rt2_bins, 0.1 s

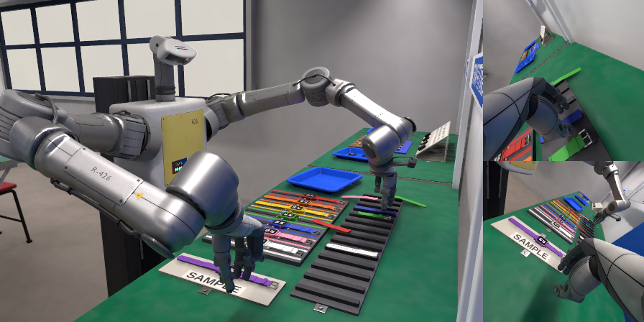R 554 -438 83, 0 1 -100, 1 100 1, 29, tips 15 28 134, 26 73 135, 7 73 136, -11 44 71. L 714 210 32, 0 0 -100, -1 -100 0, 29, tips 15 -28 134, 26 -73 136, 7 -73 136, -11 -43 71. Base. Camera 851 -956 444, -47 85 -24, 88 48 -1

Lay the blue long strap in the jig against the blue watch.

0 128 128 128 128 128 128 183 128 128 128 128 128 128 128 128 128 128 128 128 128 129 127 128 128 128 184 128 128 128 128 128 128 128 128 128 128 128 128 128 128 128
